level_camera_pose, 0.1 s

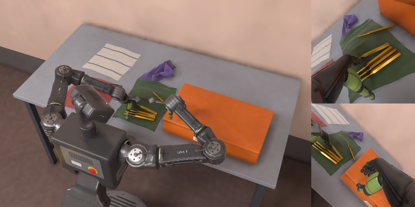R 54 1383 1187, -3 100 1, 21 0 98, 36, tips 15 21 124, 21 73 125, 4 72 126, -12 73 121, -27 75 109. L -172 1534 1330, -1 98 -19, -38 -18 -91, 96, tips 15 12 123, 21 -106 124, 4 -106 126, -12 -107 122, -27 -102 103. Base. Camera 1562, -2 74 67, 100 2 0
R514846547497600501521500598036t500500500i500500500m500500500r500500500l500500500 L457884583499598481462482409096t500500500i500500500m500500500r500500500l500500500 B500500500

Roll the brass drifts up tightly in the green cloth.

Rr500501500l500499500 L459883580499598481462482409096i500499500r500501500l500498499
